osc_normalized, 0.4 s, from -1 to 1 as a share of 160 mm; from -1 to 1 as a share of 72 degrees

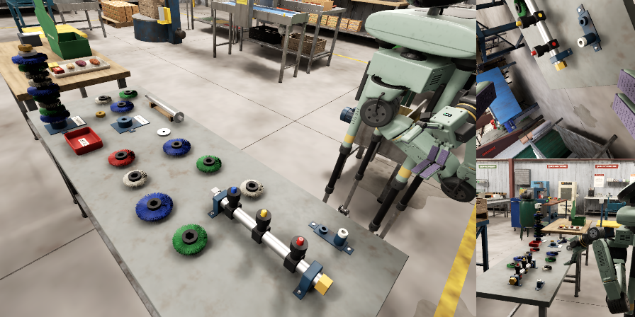R 483 249 248, 80 -9 -59, -53 34 -78, 120. Base. Camera 1126 441 617, -44 -66 -61, -85 52 5

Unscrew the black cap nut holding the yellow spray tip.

[0.140, -0.054, -0.014, 0.185, -0.007, -0.128, -1.00, 0.000, 0.000, 0.000]
